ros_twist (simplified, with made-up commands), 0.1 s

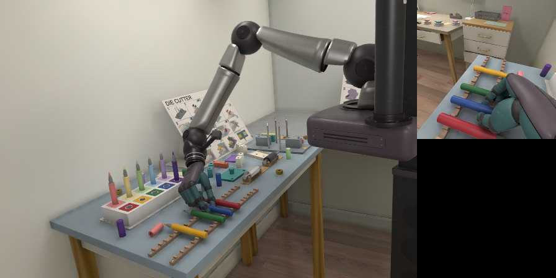R 306 390 21, -53 -9 -84, -29 95 8, 5, tips 15 32 125, 16 60 126, 6 43 74, -10 40 66, -22 39 59. Base. Camera -356 853 420, 78 -58 -25, -61 -78 -11

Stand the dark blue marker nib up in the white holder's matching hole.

twist: {linear: {x: 0.000, y: 0.008, z: 0.013}, angular: {x: 0.11, y: -0.05, z: 0.00}}
gripper: {position: 0.000}
thumb: {thumb_x: 0.000, thumb_y: 0.029, thumb_z: -0.009}
index: {index_x: 0.012, index_y: -0.027, index_z: -0.010}
middle: {middle_x: 0.000, middle_y: 0.000, middle_z: 0.000}
ring: {ring_x: 0.000, ring_y: -0.010, ring_z: -0.010}
little: {little_x: 0.000, little_y: 0.000, little_z: 0.000}
cmd_vel: {linear: {x: 0.000, y: 0.000}, angular: {z: 0.00}}
